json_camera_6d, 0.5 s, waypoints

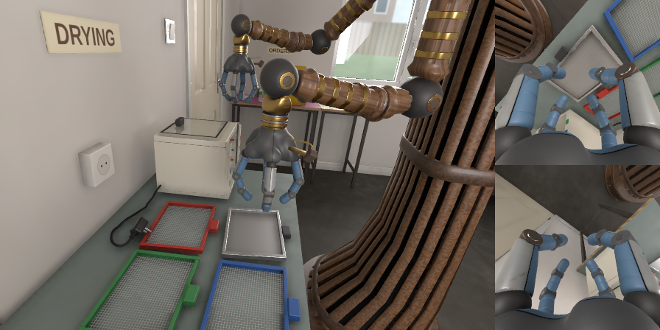R -41 -291 1202, -6 92 38, -24 36 -90, 60, tips 0 -39 179, 40 0 179, 0 40 179, -40 0 179. L 47 77 695, -7 92 39, -5 39 -92, 68, tips 0 44 179, 44 0 179, 0 -43 179, -43 0 179. Base. Camera 450, 6 -92 -39
{"right": {"position": [-0.041, -0.291, 1.202], "rotation": [0.969, 0.145, -0.199, -0.239, 0.360, -0.902], "gripper": 0.060, "thumb": [0.000, -0.039, 0.179], "index": [0.040, 0.000, 0.179], "middle": [0.000, 0.040, 0.179], "ring": [-0.040, 0.000, 0.179]}, "left": {"position": [0.047, 0.077, 0.695], "rotation": [0.997, 0.082, -0.015, -0.046, 0.389, -0.920], "gripper": 0.068, "thumb": [0.000, 0.044, 0.179], "index": [0.044, 0.000, 0.179], "middle": [0.000, -0.043, 0.179], "ring": [-0.043, 0.000, 0.179]}, "base": [0.000, 0.000, 0.000]}

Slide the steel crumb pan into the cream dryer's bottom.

{"right": {"position": [-0.041, -0.291, 1.202], "rotation": [0.969, 0.145, -0.199, -0.239, 0.360, -0.902], "gripper": 0.060, "thumb": [0.000, -0.039, 0.179], "index": [0.040, 0.000, 0.179], "middle": [0.000, 0.040, 0.179], "ring": [-0.040, 0.000, 0.179]}, "left": {"position": [0.108, 0.133, 0.709], "rotation": [0.998, 0.068, 0.005, -0.022, 0.387, -0.922], "gripper": 0.068, "thumb": [0.000, 0.043, 0.180], "index": [0.044, 0.000, 0.179], "middle": [0.000, -0.044, 0.179], "ring": [-0.044, 0.000, 0.179]}, "base": [0.000, 0.000, 0.000]}
